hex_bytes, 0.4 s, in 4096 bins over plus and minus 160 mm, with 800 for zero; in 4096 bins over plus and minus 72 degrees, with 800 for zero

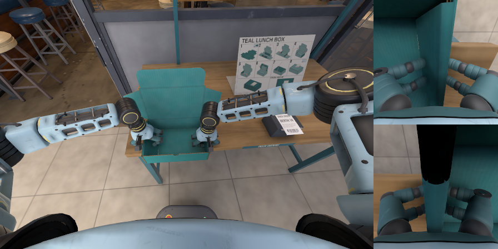R 83 576 299, 0 100 1, -100 0 -9, 3, tips 19 -10 106, 19 9 106, -19 8 106, -19 -11 106. L -164 546 289, 11 99 1, -99 11 -6, 31, tips 18 23 110, 19 -23 110, -19 -23 109, -19 23 111. Base. Head 0 54. Camera 1355, 0 81 58, 100 0 0

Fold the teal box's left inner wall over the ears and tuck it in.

800800800800800800FFF8008008008008008008008008008008008008018227F98DE7FF7FFD928007AF7D68008447D48008587E18007B77C4800800800800800
